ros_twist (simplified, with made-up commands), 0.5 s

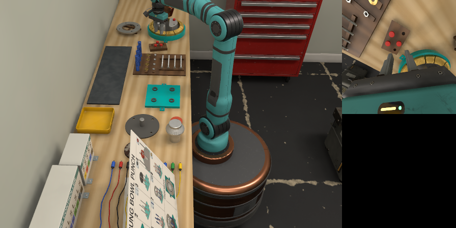R 501 -341 103, 0 -1 -100, 93 -37 0, 32. Camera -96 1352 1061, 22 -71 -67, -95 -30 1

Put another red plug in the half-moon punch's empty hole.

twist: {linear: {x: 0.006, y: 0.057, z: -0.078}, angular: {x: 0.00, y: 0.00, z: 0.00}}
gripper: {position: 0.032}
